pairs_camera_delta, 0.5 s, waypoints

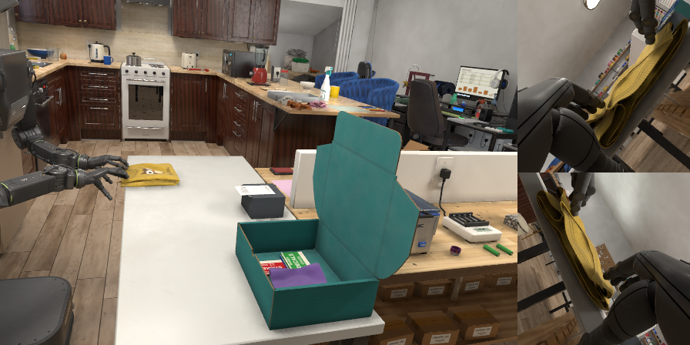R -497 51 1373, 67 61 43, 43 -79 44, 81, tips 12 -6 105, 17 86 105, 4 87 105, -11 85 102, -24 84 88. L -545 7 1510, 67 60 43, -73 63 27, 80, tips 13 7 104, 18 -85 106, 3 -87 105, -10 -85 102, -24 -85 88. Base. Camera 1302, 9 -95 -31

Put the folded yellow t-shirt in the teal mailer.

R: position x=+20 y=-16 z=+5 rotation rx=-0.1 ry=-0.3 rz=+0.9 grip=-9 thumb thumb_x=+0 thumb_y=+2 thumb_z=+0 index index_x=+0 index_y=-4 index_z=+0 middle middle_x=+0 middle_y=-5 middle_z=+0 ring ring_x=+0 ring_y=-3 ring_z=+0 little little_x=+0 little_y=-2 little_z=+1 | L: position x=+18 y=-15 z=-1 rotation rx=-0.4 ry=-0.2 rz=+0.7 grip=-11 thumb thumb_x=+0 thumb_y=-5 thumb_z=+0 index index_x=+0 index_y=+2 index_z=-1 middle middle_x=+0 middle_y=+7 middle_z=+0 ring ring_x=+0 ring_y=+4 ring_z=+0 little little_x=+1 little_y=+3 little_z=+2 | base forward=+0 left=+0 turn_left=+0.0
